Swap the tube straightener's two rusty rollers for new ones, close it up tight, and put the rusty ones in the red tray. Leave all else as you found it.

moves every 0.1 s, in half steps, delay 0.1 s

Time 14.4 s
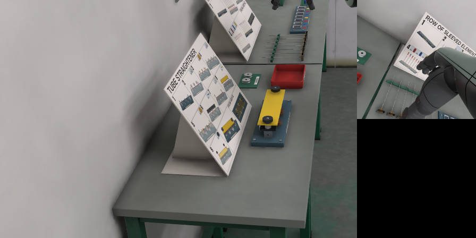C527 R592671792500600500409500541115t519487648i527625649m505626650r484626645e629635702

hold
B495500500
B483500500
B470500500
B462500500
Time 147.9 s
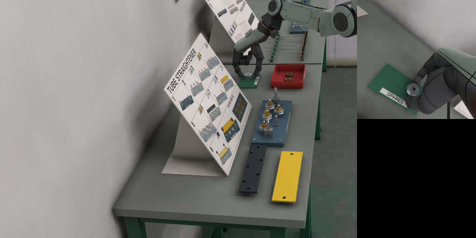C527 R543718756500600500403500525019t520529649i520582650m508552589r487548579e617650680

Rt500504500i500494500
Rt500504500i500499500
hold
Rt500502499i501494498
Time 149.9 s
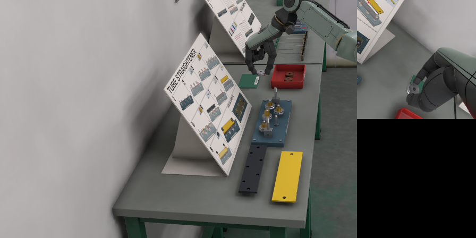C527 R553704724499600501403499525013t520533649i521577650m508553576r486551568e631673650

R519480403
R511482401
R502484401
R492486399
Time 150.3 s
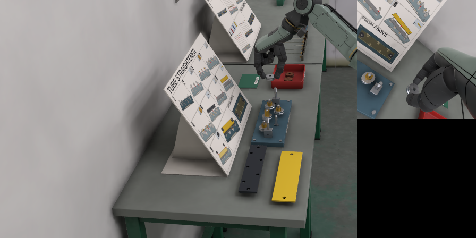C527 R558699702499600501403499525013t520533649i521577650m508554576r486551567e638678636

R489496401
R489506401
R489514401
R490520402
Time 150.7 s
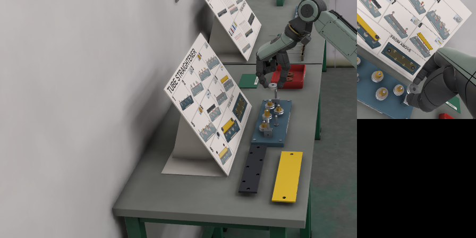C527 R556699680500600501403500525013t520533649i521577650m508554576r486551567e645681624

R491524406
R492522412
R493518428
R495512449
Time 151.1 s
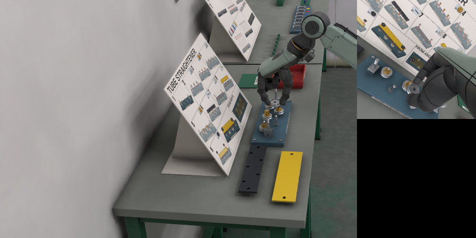C527 R554704660500600501403500525013t520533649i521577650m508554576r486551567e654681617

R497506472
hold
R499500498
hold
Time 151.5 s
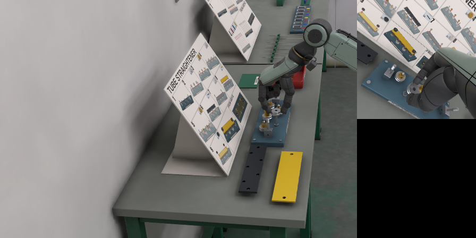C527 R554705654500600500403500525013t520533649i521577650m508554576r486551567e655681616

R500500500
hold
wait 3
R498502501
R498506501
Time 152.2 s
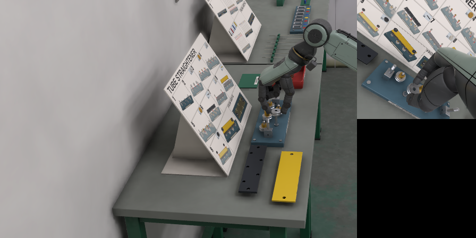C527 R554705654500600500403500525013t520533649i521577650m508554576r486551567e655681616

R500508500
R500510500
R500512500
R500512500
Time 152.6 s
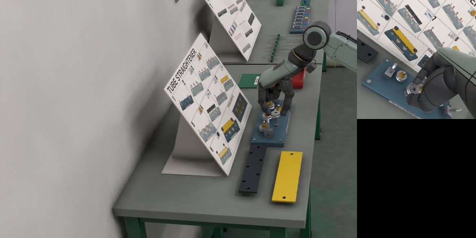C527 R554708654500600500403500525013t520533649i521577650m508554576r486551567e656681615

R500510500
R500510500
R500512500
R500512500
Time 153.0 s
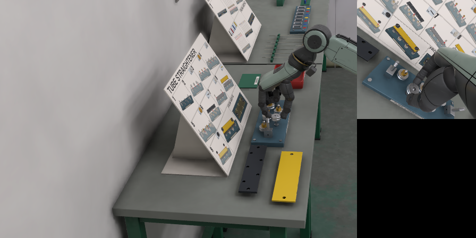C527 R554710654500600500403500525013t520533649i521577650m508554576r486551567e657681615

R500510500
R500510500
R500510500
R500510500
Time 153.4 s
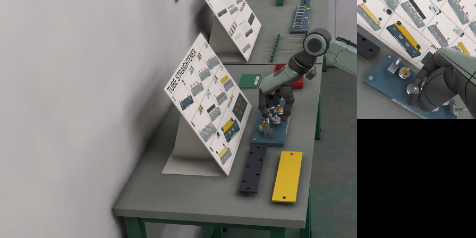C527 R554713654500600500403500525013t520533649i521577650m508554576r486551567e658681615

R500510500
hold
hold
Rt500508498i501493499
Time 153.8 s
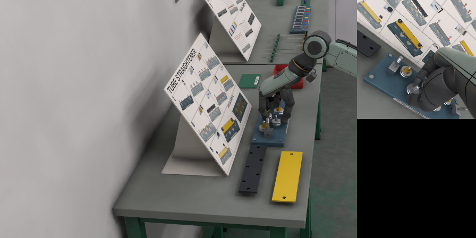C527 R554714654500600500403500525013t520533649i521577650m508554576r486551567e658681614

Rt500503499i500497499
Rt500499500i500500499
Ri500501500
Rt500499500
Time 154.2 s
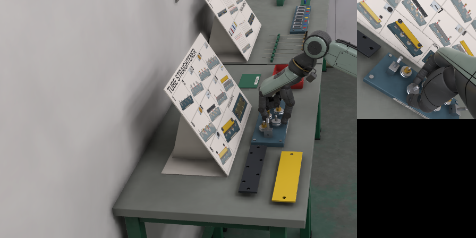C527 R554714654500600500403500525016t520531649i520578650m508554576r486551567e658681614

Ri500501500
Rt500498500i500502500
Rt500495500i499506500m500500502r500499502
Rt500494500i499507500m500499507r500499506
Rt500497500m500500508r500497508
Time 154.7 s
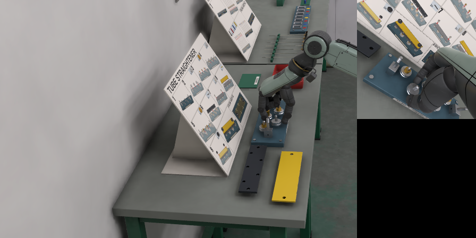C527 R554714654500600500403500525021t520528649i520583650m508554577r487551568e658681614

Rt500499500m500500507r500498508
Rm500500503r500499506
Rm500500503r500500504
R500486500
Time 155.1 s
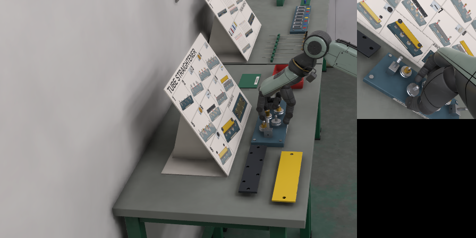C527 R554714654500600500403500525025t520526649i519587650m508553585r487548578e658681614

R500468500m500500503
R500456500m499500503r500500501
R500456500t500501500i500498500m499500503
R496462509500500500500t500505500i501495500
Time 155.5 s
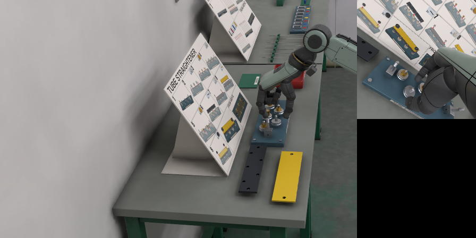C527 R554707654500600500403500525025t520526649i520587650m508553588r487548579e655681616

R491470522501500502500i501494500m500500501
R487482529t500505500i501494500
R487494529502500504500t500504500i500494500
R486502531t500504500
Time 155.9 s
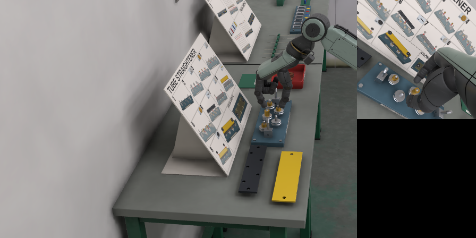C527 R551701659498600501403498525016t520531649i521581650m508553589r487548580e651681618

R485506537500500504500t500501500i500499500
R487518527500500504500t500504499i501495499m500500499r500500499
R494532510t499500500i500499500m500500501r501500500
R500536500r501500500
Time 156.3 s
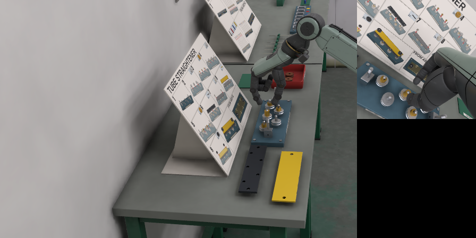C527 R549703665496600501403496525012t520534649i521577650m508553589r487548580e649681620

R502532499t500503499i500497499m500500499r500500499
R502522499t500502500i500498500m501500500r499500500
R500510500t500505500i500496500m500500501
Rt500507501m500500501
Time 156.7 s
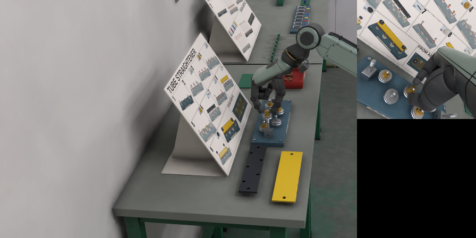C527 R549710665495600501403495525008t520536648i521574650m508552589r487548579e651681618

Rt500503500i500496500
Rt500504500i501496500
Rt500502499i500497499m500500499
Rt501506498i501494498m500500496r500500497
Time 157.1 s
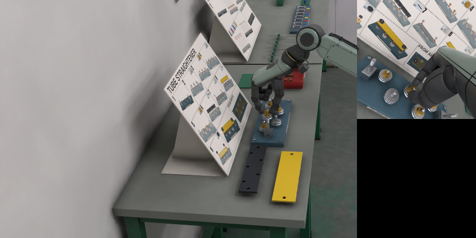C527 R549710665495600501403495525003t519540649i521571650m508553590r486548579e651681618

Rt501507498r500500496
Rt501508498i501493498m500500496
Rm500500496r500500497
R500498500m500500496r500500497
